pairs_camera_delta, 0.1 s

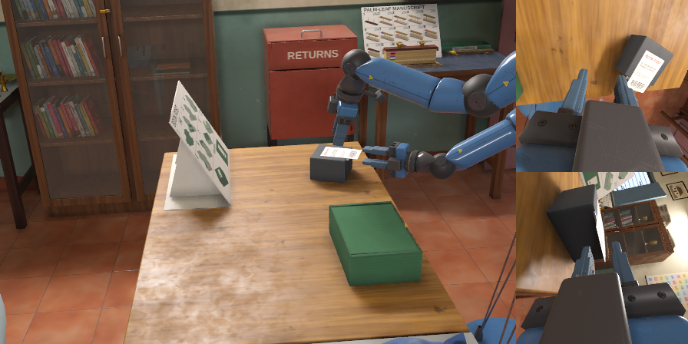R 332 -50 1829, -87 -15 47, -6 -91 -40, 30. L 221 -100 1660, -12 77 63, 6 -62 78, 42. Base. Camera 788, -4 -91 -41

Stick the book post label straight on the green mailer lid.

R: position x=-20 y=-2 z=+11 rotation rx=+0.5 ry=-0.2 rz=+0.8 | L: position x=+0 y=+0 z=+0 | base forward=+0 left=+0 turn_left=+0.0
